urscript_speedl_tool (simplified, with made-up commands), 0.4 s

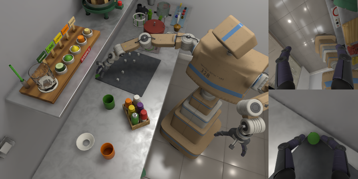R -314 1225 979, -62 77 -15, -23 0 97, 46, tips 0 -32 146, 0 31 147. L 471 962 316, 0 100 0, -72 0 69, 126, tips 0 75 146, 0 -74 147. Base. Camera 1260, -1 83 56, 100 1 0

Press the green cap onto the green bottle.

right: speedl(in_tool([-0.010, 0.000, 0.010, 0.00, 0.00, 0.00]), a=5)
right: rq_move(165)
right: set_thumb([0.000, 0.006, 0.000])
right: set_index([0.000, -0.005, 0.000])
left: speedl(in_tool([0.000, 0.000, 0.000, 0.00, 0.00, 0.00]), a=5)
left: rq_move(0)
left: set_thumb([0.000, 0.000, 0.000])
left: set_index([0.000, 0.000, 0.000])
set_base([0.000, 0.000, 0.000])
